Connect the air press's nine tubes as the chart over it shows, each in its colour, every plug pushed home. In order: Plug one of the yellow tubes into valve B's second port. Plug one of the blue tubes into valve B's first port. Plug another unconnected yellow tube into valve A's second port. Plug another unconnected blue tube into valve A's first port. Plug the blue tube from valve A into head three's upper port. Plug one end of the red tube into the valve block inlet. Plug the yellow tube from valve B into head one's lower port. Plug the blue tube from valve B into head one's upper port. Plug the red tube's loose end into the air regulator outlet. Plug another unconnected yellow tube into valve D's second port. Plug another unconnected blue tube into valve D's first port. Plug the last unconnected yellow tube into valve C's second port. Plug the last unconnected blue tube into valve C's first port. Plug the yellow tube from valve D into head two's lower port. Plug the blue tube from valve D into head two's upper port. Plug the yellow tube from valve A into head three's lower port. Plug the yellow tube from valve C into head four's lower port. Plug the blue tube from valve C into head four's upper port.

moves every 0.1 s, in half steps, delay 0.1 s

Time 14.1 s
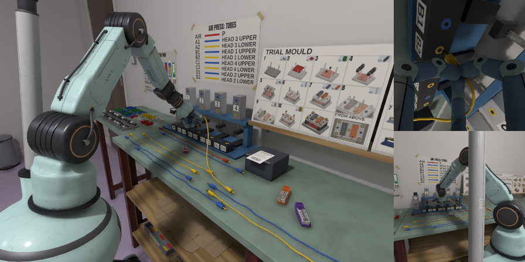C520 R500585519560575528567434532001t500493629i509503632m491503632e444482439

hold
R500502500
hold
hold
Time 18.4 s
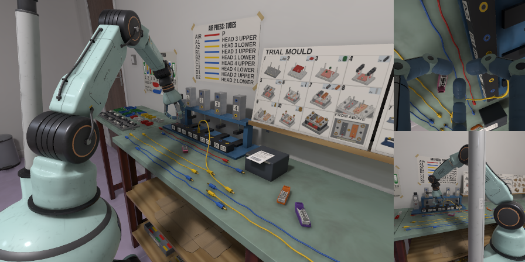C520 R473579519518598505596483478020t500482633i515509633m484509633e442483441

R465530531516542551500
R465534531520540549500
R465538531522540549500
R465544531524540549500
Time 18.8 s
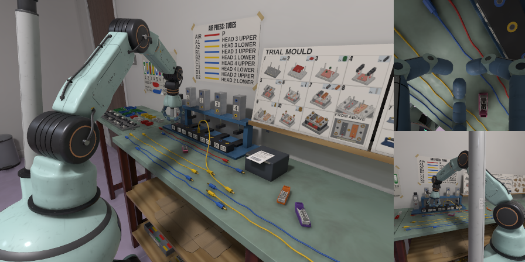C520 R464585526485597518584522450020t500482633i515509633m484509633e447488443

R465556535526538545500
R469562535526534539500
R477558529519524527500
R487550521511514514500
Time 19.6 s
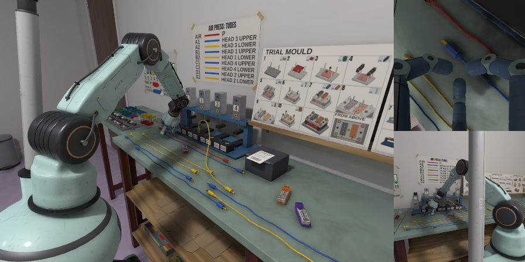C520 R455602537463582544553558438020t500482633i515509633m484509633e452496448

R491510514500502500500
R481518529500504500500
R483522527500504500500
R489522518
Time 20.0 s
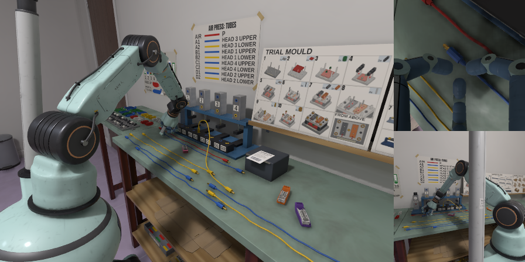C520 R452604540463582544552558437020t500482633i515509633m484509633e451499451

R494516508
R498510502
R498508500
R498508502
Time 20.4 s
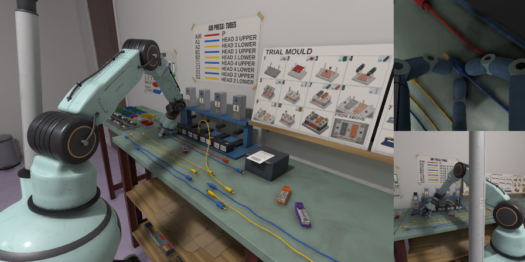C520 R452606542464582545552558437019t500482633i515508633m484509633e451501452

hold
Rt500506500i496498500m504497500
hold
Rt500505500m504497500
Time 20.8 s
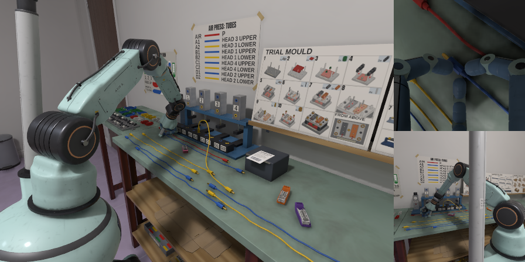C520 R452607542465582545552557437015t500485633i514508632m486508633e451501452

Ri496498500m505498500
Rt500499500i496498500m505498500
Rt500499500i495498500m500500499
Rt500500499i498501499m502499498
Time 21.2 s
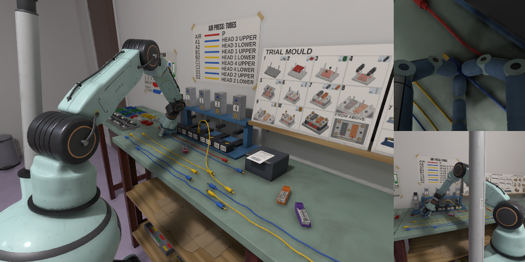C520 R452607542464582545552558437009t500487633i511505633m489506634e451501452

Rt500505498i494498496m506497496
R498504500
R498500500i495499497
R496492500
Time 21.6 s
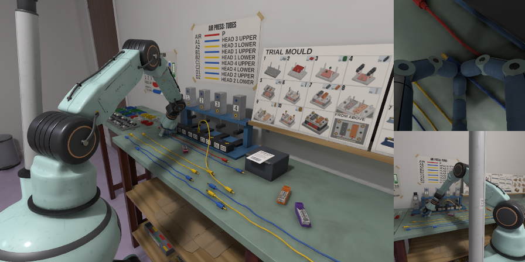C520 R452607542464582545552558437006t500490632i511504632m490506633e451501452

R488476492t500502499i494498497m506496496
R483462485t500502499i493498497
R490472488i493498496m507496495
R496488496t500503498i492498495m508496494
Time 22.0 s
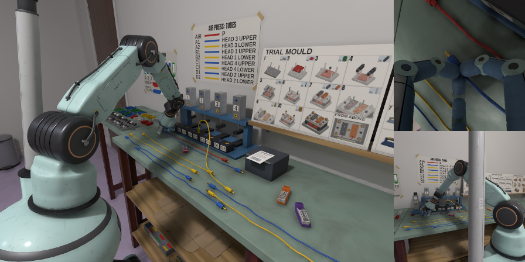C520 R449601540464582545552558437003t500492631i509503632m491504632e449496449

Rt500503498i492497494m509496494
Rt500503498i491497494
Rt500504498m510496493
R500498500i490496493
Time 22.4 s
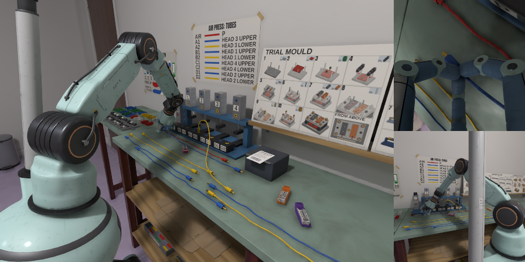C520 R449600540464582545552558437002t500493630i509503632m491503632e449495449

R502478500500498500500
R504454500498494498500
R510428496490482492500
R520412491479470485500m511495493
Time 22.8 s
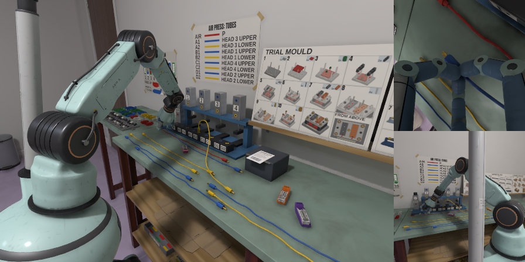C520 R450593540463583542555556438001t500493630i509503632m491504632e448492446

R533412487473464475500t500505498i488495492m512495492
R547420482469462469500t500506497i487495491m513494490
R553438476464466463500i486494489m514493489
R557454474464472457500t500506496i486494489
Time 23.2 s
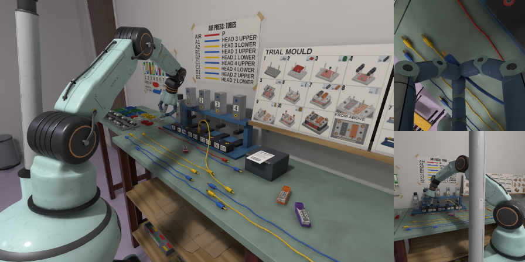C520 R458575535473595515579531447001t500494630i509503633m492504633e446494449

R559466474466476453500
R561474472468480449500
R561486473472484447500
R563500473476488445500
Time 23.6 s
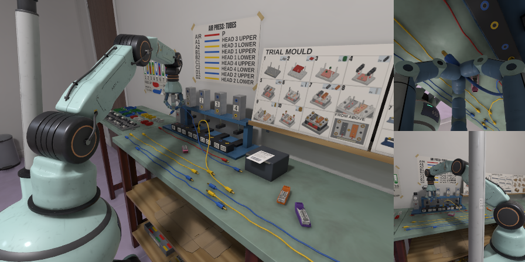C520 R472568529507599490590489458001t500493630i509503633m492504633e442498453

R565516479480490441500
R566534487483494439500
R556554498488496442500
R544566506492496450500
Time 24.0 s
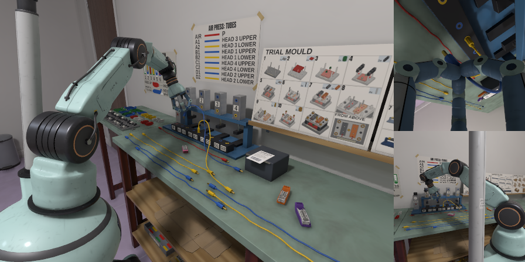C520 R487573524548585478579447467001t500494630i509503633m492504633e439502457

R530562509497498466500
R516546509499498482500
R508526506
R502510502
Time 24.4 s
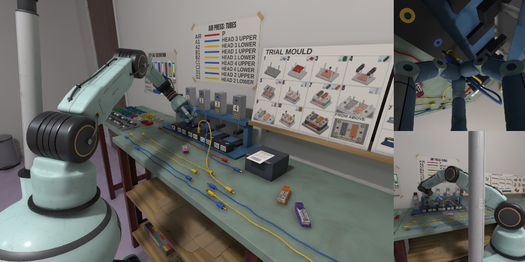C520 R494584526565572476566431470001t500494630i509503633m492504633e438510461

R500502500500500498500
hold
hold
hold
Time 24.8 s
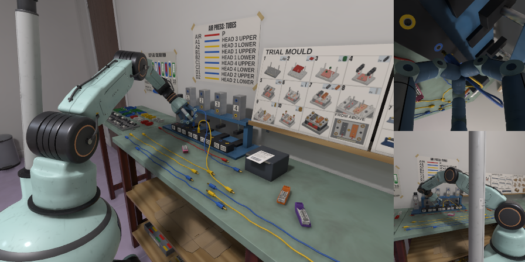C520 R494584526565572476565430470001t500494630i509503633m492504633e438510462

R500502500
R500504500
R500508498
R500510498498500500500
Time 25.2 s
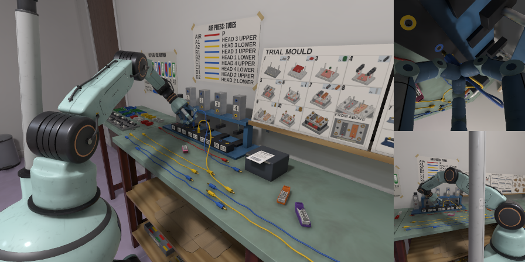C520 R494585526565572476565430470001t500494630i509503633m492504633e438510462

R502510498
R500510500
R500510500
R500510500
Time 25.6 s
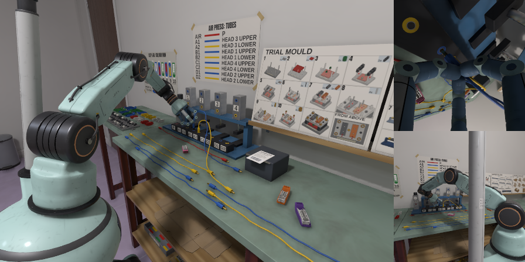C520 R494587526565572475565430471001t500494630i509503633m492504633e438512462

R500510500
R500512500
R500514500
R500514500
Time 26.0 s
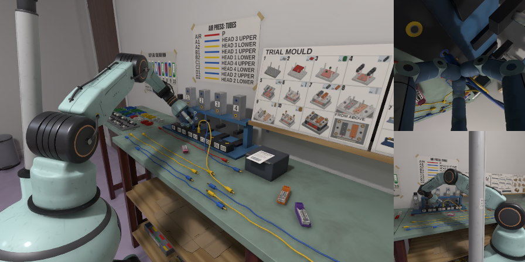C520 R494589526566571476565430470001t500494630i509504633m492504633e438512463

R500514500
R500518500
R500520500
R502522500
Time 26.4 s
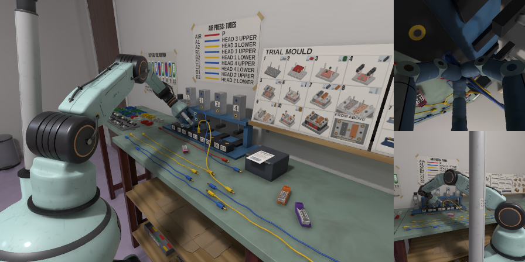C520 R494590526566571476565430470001t500495629i509505633m492505633e438513463

R502522500
hold
R502516498
hold
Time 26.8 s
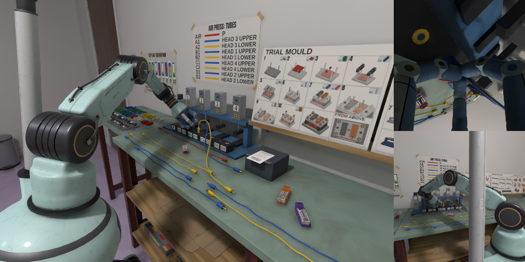C520 R494591526566571476565430470001t500495629i509505633m492506633e438514463

hold
R502508500t500503498i488493491m512492491
R500500500t500497501i495497495m505496495
R500498500t500490503i503502499m496501499
R500496500t500489503i506504500m493504500
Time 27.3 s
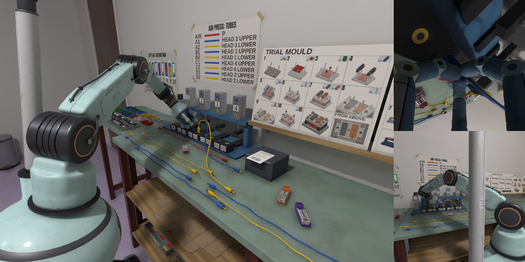C520 R494591526565572476565430471003t500491630i510504632m491505632e438513463

R500494500t500490503i507505501m493505501
R498490502i504503501
R484478507t500498500m498501500
R465462513500500502500
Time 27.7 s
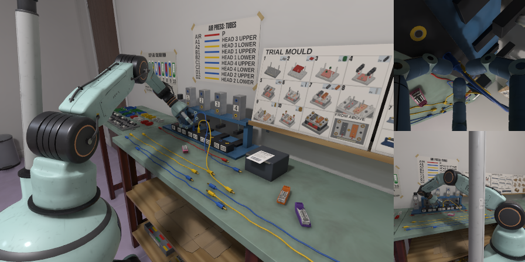C520 R493588527565572475565430470020t500482633i515509633m485509633e437512463

R445444520501498516500t500501500
R431434523501496530500
R415450517502494546500
R400476512504492558500
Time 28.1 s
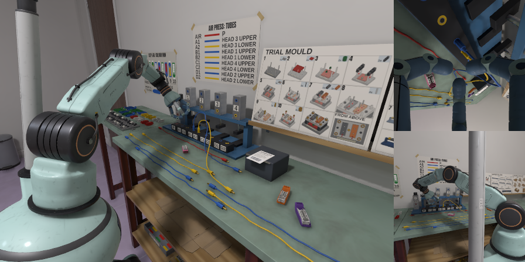C520 R477576531550584478579446472019t500483633i515509633m484509632e433507461

R398496508509494564500
R402510502513498564500
R404518500517502563500
R404522498521506561500
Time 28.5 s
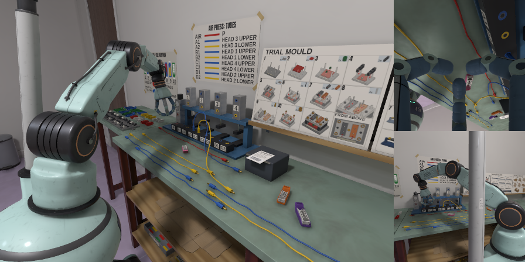C520 R454578532508599488595489472019t500483633i515509633m484509632e435499457

R400530498525512561500
R398536498528518557500
R392544500530522551500
R390554504528526543500
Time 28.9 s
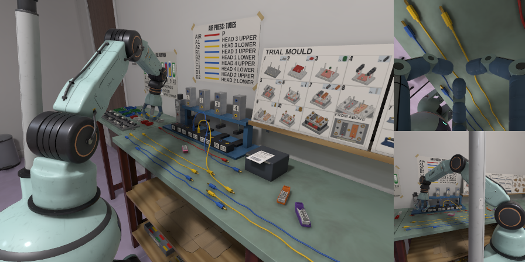C520 R430586533468594509587533464019t500483633i515509633m484509632e437491450

R406560508521524533500m501500500
R426564511515520523500
R451560514511514514500
R470550511506508506500
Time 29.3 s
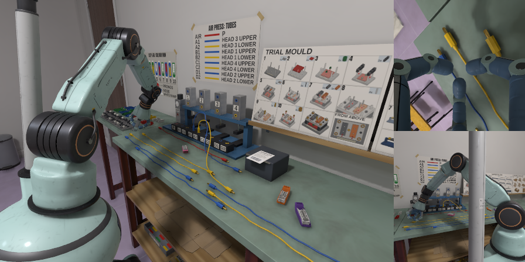C520 R413598536455585525574552457019t500483633i515509633m485509632e435493452

R486528507502504502500
hold
hold
hold
R484510511502502500500
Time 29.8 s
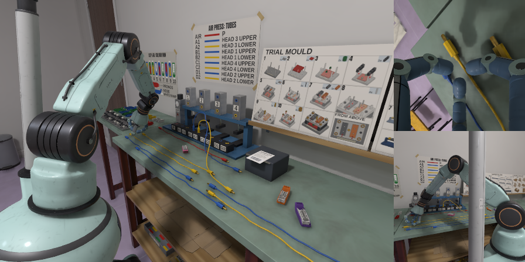C520 R411602537454585527573553456019t500483633i515509633m485509632e434494453

R471518521502504500500
R475522519
R483520513
R492514506
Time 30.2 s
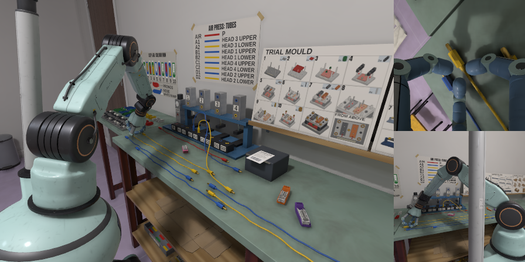C520 R407605540455585528572553455019t500483633i515509633m485509632e432498457

R498510502
R500506500
hold
R500502500
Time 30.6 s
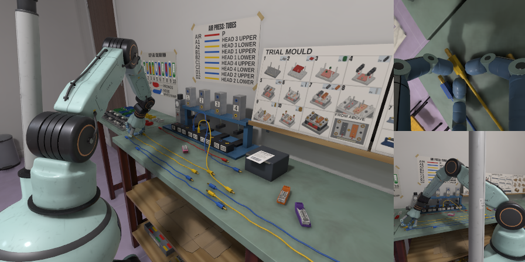C520 R406607541455585529572553456018t500483633i515508632m485509632e431499457

Rt500505500i495498500m504498500
hold
Rt500499500m504498500
Rt500498500i495498500m499500500
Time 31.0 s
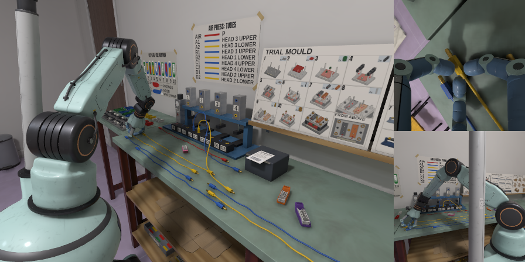C520 R406607541455585529572553456012t500486633i512506633m488507633e431499457

Rt500502499i498499499m502499499
Rt500505498i496498496m505498497
Ri496498496
R500498500
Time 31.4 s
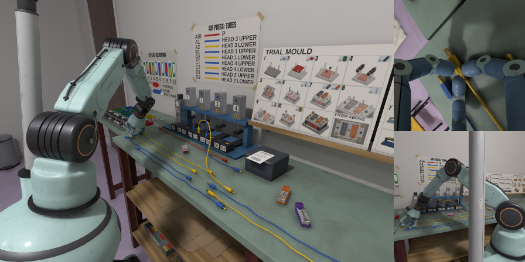C520 R406607541455585529572553456010t500486632i511506633m488506632e431499457

R500490500
R500472500i494497497m505498497
R500460500t500502499i495497497m505497497
R500472500t500503499i494497497m506497497
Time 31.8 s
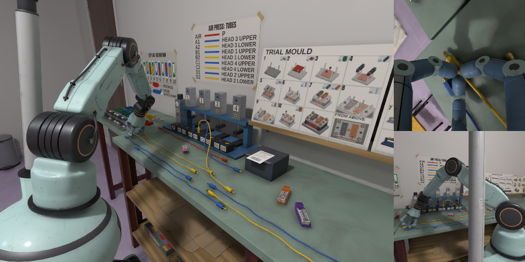C520 R406603541455585529572553456006t500489631i509505631m490505631e431496455

Ri494497496m507497496
Rt500504498i492496495m508497495
Rt500504498i491496494m509496494
Rt500505497i490495493
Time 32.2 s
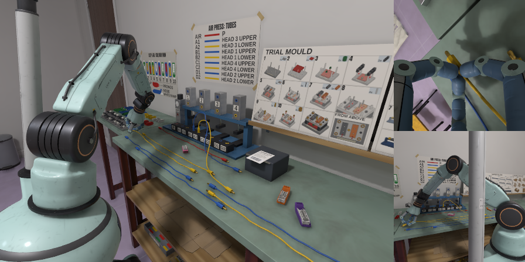C520 R406601541455585528572553456002t500492629i509503632m491503631e431495455

Rt500504499i490496493m510496493
R500496500t500504498i489495492m511496492
R502478500500498498500t500505498i488495492m512495492
R506456500498496494500i487494491m513495491
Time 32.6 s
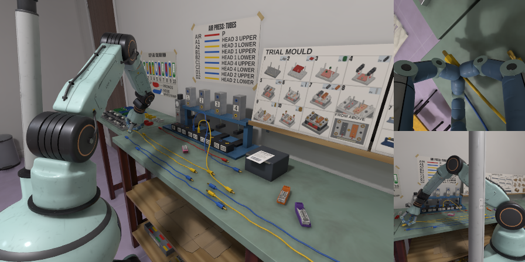C520 R406600541455585528572553456002t500493629i509503632m491503632e431494454

R520430497497490486500
R536416497497482476500t500506497i487494490
R558412494497474466500
R578420491494470456500
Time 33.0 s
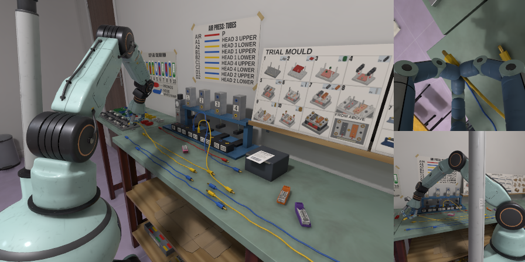C520 R412584540464591523583542463001t500493630i509503633m491503633e430487449

R590438490494468452500
R594452490494468450500i486493490m514494490
R594466490494468448500
R594472488494466448500
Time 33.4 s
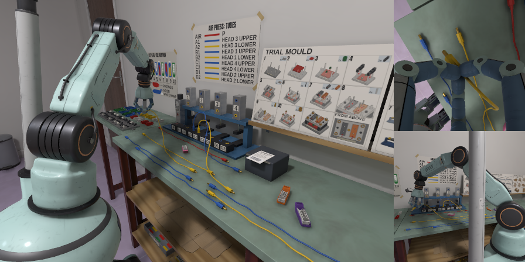C520 R435571537498599514599504487001t500493630i508503633m491503633e430484446

R594482488496468448500
R596490488498468448500
R598498490498468446500
R602506492498468446500
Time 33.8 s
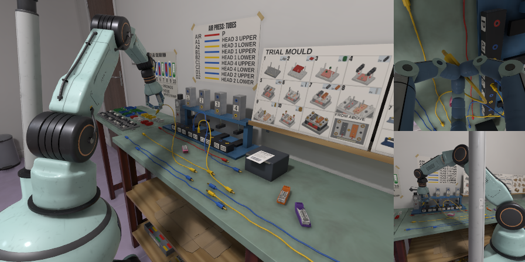C520 R454568535527595515596471508001t500493630i508503633m491503633e431482444

R604522496498468448500
R602538500500470452500
R584554507500474462500
R563562511501480470500
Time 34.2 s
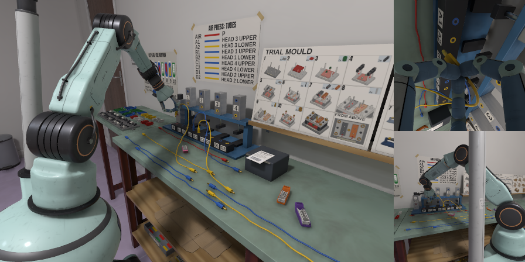C520 R477573535555580523576440527001t500493630i508503633m491503633e434484445

R538558510501486480500
R520546509502492488500t500507496i486493488m514494489
R508526504500496492500
R502510502
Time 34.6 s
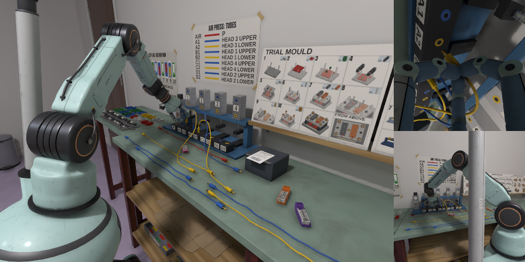C520 R485584537563572529564431533001t500493630i508503633m491503633e436490449

hold
hold
hold
hold
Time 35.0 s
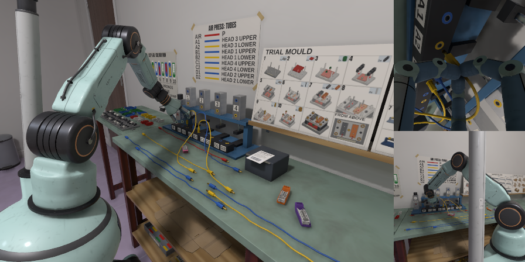C520 R485584537563572529564431534001t500493630i508503633m491503633e436490449

hold
hold
hold
hold
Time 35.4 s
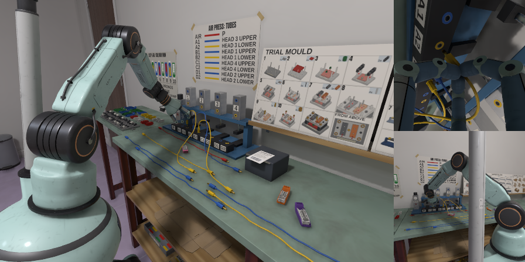C520 R485584537563572529564431534001t500493630i508503633m491503633e436490449

R500502500
R500506500
R498508500502500498500
R498508500
